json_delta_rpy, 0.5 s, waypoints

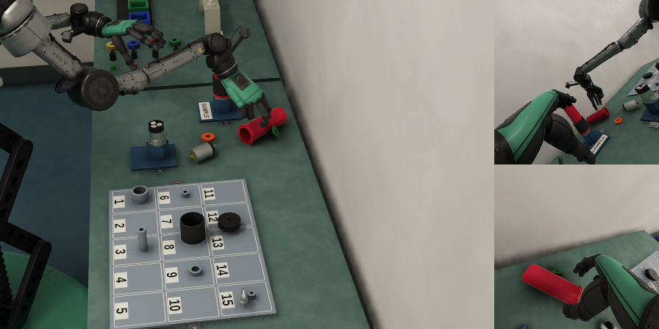R 513 -528 71, 25 8 -96, -13 -98 -12, 64, tips 15 8 125, 24 86 126, 7 86 125, -10 40 66, -21 39 59. L 477 -207 159, 10 -71 -70, -9 70 -71, 96, tips 15 12 123, 21 -106 124, 4 -106 125, -12 -107 122, -28 -104 102. Base. Camera -990 -1535 1184, 68 46 -58, 56 -83 0

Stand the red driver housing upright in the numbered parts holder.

{"right": {"position": {"x": 1.3, "y": 1.6, "z": -48.1}, "grip": 0.67, "thumb": {"thumb_x": 0.1, "thumb_y": -0.3, "thumb_z": 0.0}, "index": {"index_x": 0.0, "index_y": 0.2, "index_z": 0.0}, "middle": {"middle_x": -0.1, "middle_y": -0.2, "middle_z": 0.7}, "little": {"little_x": -0.6, "little_y": -0.1, "little_z": 0.0}}, "left": {"position": {"x": 0.1, "y": -0.1, "z": 0.0}}, "base": {"forward": 0.1, "left": 0.1, "turn_left": 0.0}}
